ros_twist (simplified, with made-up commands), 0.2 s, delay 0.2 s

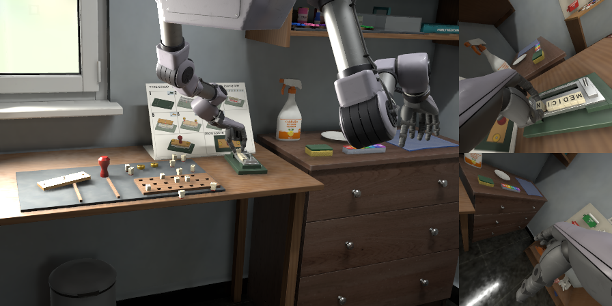R 385 -348 1072, 0 0 -100, 100 0 0, 96, tips 15 -12 123, 26 105 124, 5 106 125, -16 106 122, -40 102 103. L 564 332 858, 17 -13 -98, -91 36 -21, 4, tips 15 -33 124, 22 -61 125, 5 -45 63, -12 -43 56, -28 -40 51. Base. Camera -994 -750 1413, 78 56 -29, 60 -80 6

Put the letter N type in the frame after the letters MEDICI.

right_twist: {linear: {x: 0.000, y: 0.000, z: 0.000}, angular: {x: 0.00, y: 0.00, z: 0.00}}
right_gripper: {position: 0.096}
right_thumb: {thumb_x: 0.000, thumb_y: 0.000, thumb_z: 0.000}
right_index: {index_x: 0.000, index_y: 0.000, index_z: 0.000}
right_middle: {middle_x: 0.000, middle_y: 0.000, middle_z: 0.000}
right_ring: {ring_x: 0.000, ring_y: 0.000, ring_z: 0.000}
right_little: {little_x: 0.000, little_y: 0.000, little_z: 0.000}
left_twist: {linear: {x: 0.011, y: -0.014, z: -0.009}, angular: {x: 0.28, y: 0.37, z: 0.00}}
left_gripper: {position: 0.000}
left_thumb: {thumb_x: 0.000, thumb_y: 0.000, thumb_z: 0.000}
left_index: {index_x: 0.000, index_y: 0.000, index_z: 0.000}
left_middle: {middle_x: 0.000, middle_y: 0.000, middle_z: 0.000}
left_ring: {ring_x: 0.000, ring_y: 0.000, ring_z: 0.000}
left_little: {little_x: 0.000, little_y: 0.000, little_z: 0.000}
cmd_vel: {linear: {x: 0.000, y: 0.000}, angular: {z: 0.00}}
